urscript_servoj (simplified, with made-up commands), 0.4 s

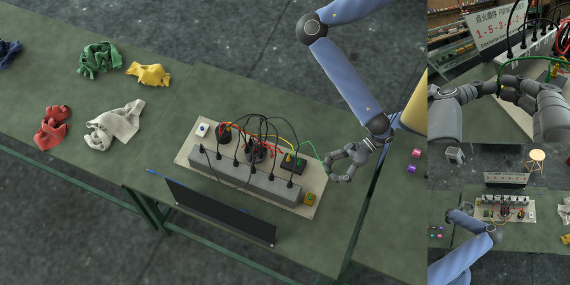R joints 68 42 -105 108 -52 -91 -87, 814 -295 996, 81 -41 -41, -54 -80 -26, 3, tips 0 -14 159, 15 11 160, -15 13 160. Torso joints 934. Base. Camera 1562 -165 2623, -34 -33 -88, -55 83 -9
servoj([1.1902, 0.7286, -1.8387, 1.8843, -0.9072, -1.5833, -1.5230])
rq_move(249)
set_thumb([0.000, -0.014, 0.159])
set_index([0.015, 0.011, 0.160])
set_middle([-0.015, 0.013, 0.160])
set_torso([0.934])
set_base([0.000, 0.000, 0.0000])

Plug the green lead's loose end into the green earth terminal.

servoj([1.2218, 0.5504, -2.0460, 1.6241, -0.9182, -1.7663, -1.5905])
rq_move(255)
set_thumb([0.000, -0.006, 0.154])
set_index([0.015, 0.005, 0.157])
set_middle([-0.015, 0.005, 0.156])
set_base([0.000, 0.000, 0.0004])
